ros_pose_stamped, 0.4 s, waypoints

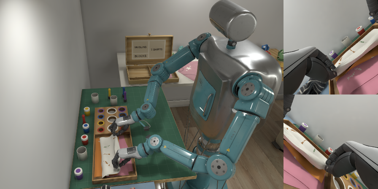R 576 -12 828, 40 0 -92, 92 0 40, 1, tips 15 41 123, 21 56 124, 4 57 124. L 575 186 827, 39 0 -92, -92 0 -39, 1, tips 15 -39 124, 21 -55 125, 4 -56 125. Base. Camera 598 814 1696, -15 -80 -59, -99 15 4
right_pose: {position: {x: 0.5762, y: -0.0124, z: 0.8279}, orientation: {x: 0.693, y: 0.692, z: 0.143, w: 0.142}}
right_gripper: {position: 0.0005}
right_thumb: {thumb_x: 0.0154, thumb_y: 0.0408, thumb_z: 0.1227}
right_index: {index_x: 0.0205, index_y: 0.0559, index_z: 0.1244}
right_middle: {middle_x: 0.0044, middle_y: 0.0567, middle_z: 0.1244}
left_pose: {position: {x: 0.5753, y: 0.1859, z: 0.8269}, orientation: {x: -0.694, y: 0.692, z: -0.138, w: 0.141}}
left_gripper: {position: 0.0009}
left_thumb: {thumb_x: 0.0152, thumb_y: -0.0393, thumb_z: 0.1236}
left_index: {index_x: 0.0206, index_y: -0.0547, index_z: 0.1247}
left_middle: {middle_x: 0.0037, middle_y: -0.0558, middle_z: 0.1250}
base: {forward: 0.0000, left: 0.0000, turn_left: 0.000}

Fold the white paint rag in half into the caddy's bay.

right_pose: {position: {x: 0.5587, y: -0.0125, z: 0.8108}, orientation: {x: 0.692, y: 0.690, z: 0.150, w: 0.149}}
right_gripper: {position: 0.0000}
right_thumb: {thumb_x: 0.0158, thumb_y: 0.0443, thumb_z: 0.1216}
right_index: {index_x: 0.0203, index_y: 0.0523, index_z: 0.1231}
right_middle: {middle_x: 0.0045, middle_y: 0.0562, middle_z: 0.1242}
left_pose: {position: {x: 0.5577, y: 0.1856, z: 0.8092}, orientation: {x: -0.693, y: 0.690, z: -0.146, w: 0.147}}
left_gripper: {position: 0.0000}
left_thumb: {thumb_x: 0.0161, thumb_y: -0.0453, thumb_z: 0.1217}
left_index: {index_x: 0.0210, index_y: -0.0508, index_z: 0.1236}
left_middle: {middle_x: 0.0041, middle_y: -0.0534, middle_z: 0.1238}
